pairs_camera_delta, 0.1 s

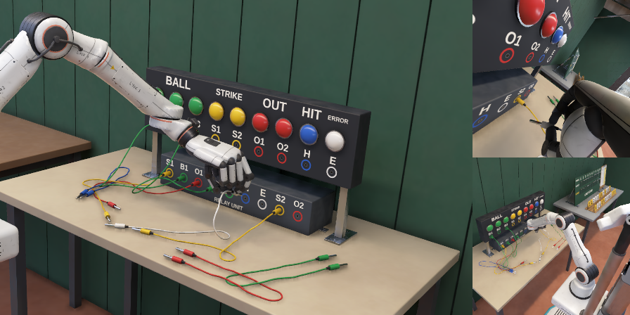R -6 106 1794, 24 94 24, 88 -11 -46, 0, tips 24 53 154, 26 80 156, 9 64 89, -14 61 79, -31 59 72. Base. Camera 755, 7 -95 -30

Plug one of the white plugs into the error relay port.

position x=+20 y=+5 z=+16 rotation rx=+9.3 ry=+3.9 rz=-5.2 thumb thumb_x=+2 thumb_y=+15 thumb_z=-7 index index_x=+3 index_y=-15 index_z=-8 middle middle_x=+0 middle_y=+0 middle_z=+0 ring ring_x=-1 ring_y=+0 ring_z=+0 little little_x=+1 little_y=+0 little_z=+0 | base forward=+0 left=+0 turn_left=+0.0
